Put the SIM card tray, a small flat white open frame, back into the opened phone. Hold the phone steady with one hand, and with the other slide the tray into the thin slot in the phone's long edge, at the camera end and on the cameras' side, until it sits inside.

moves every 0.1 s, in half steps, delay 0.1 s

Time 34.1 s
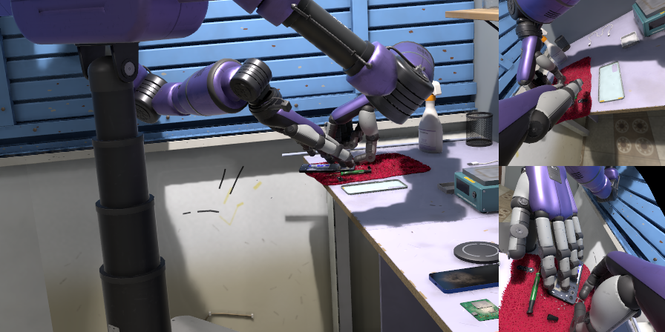C514 R564625734496600495407498536001t529562696i530604698m511576627r483570610l462569599e572553615 L523625687495600496423494437052t597318630i547249669m507231678r469246671l430285649e414567752

Ri500499500r500500504l501500503 Lm499505505
R500498502498498500500r500500503l501500502
R499498508496492499500l501499502
R500498516496486499500
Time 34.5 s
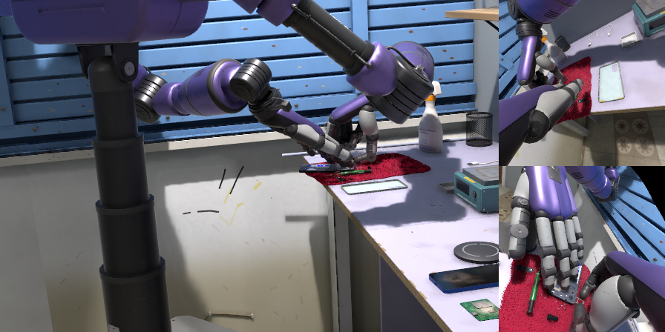C514 R564625734496600494406498535003t529561696i531604698m511576629r483570615l463569603e573552618 L523625687495600496423494437052t597318630i547249669m508232678r469246671l430285649e414567752

R501496524494482499500
R502494527492482499500t500501500i500499500 Lm498504505
R505496525492484497500
R508496517497490495500
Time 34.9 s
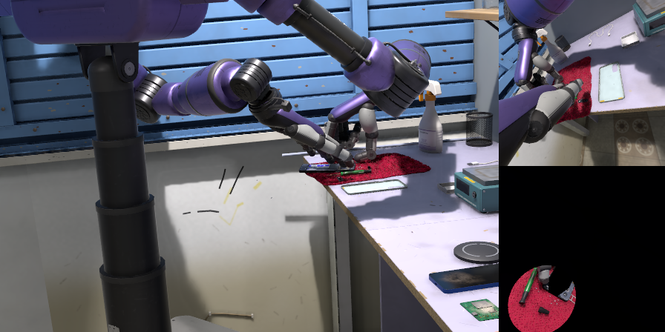C514 R565624739496599489402499522002t529561696i531604698m511576629r483570616l463568604e572549633 L523626687495600496423494437052t597318630i547249669m508231678r469246671l430285649e414567752

R511496508
R512498500500500498500 Lm497505505
R511500495
R507498495
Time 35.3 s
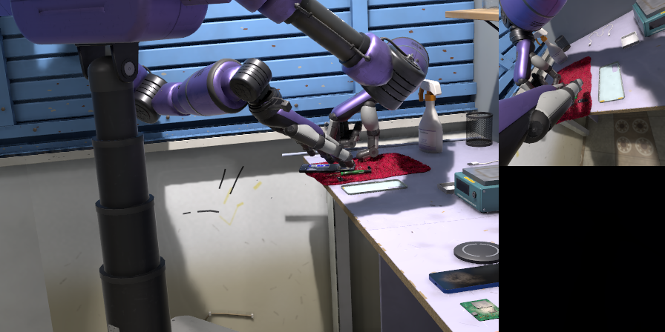C514 R567624741498599487402500519002t529562696i531604698m511576629r483570616l463568604e573548635 L523625687495600496423494437052t597318630i547249669m508232678r469246671l430285649e414567752

R505498495
R503498496m499500501
Ri501499500
hold
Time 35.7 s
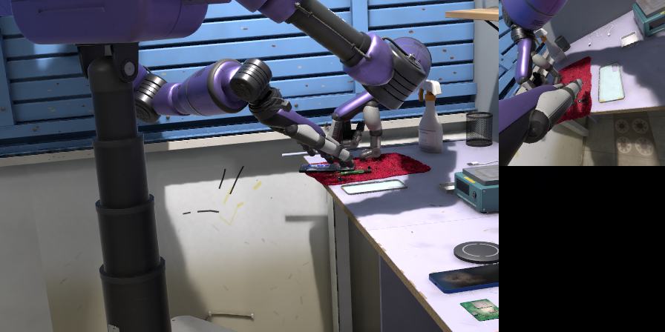C514 R569624740498599488402500519001t529562696i531603698m511576630r483570616l463568604e573548635 L523625687495600496423494437052t597318630i547249669m508232678r469246671l430285649e414566752

Lm498504506
hold
Re505486525
Re515472520 Lm498502503
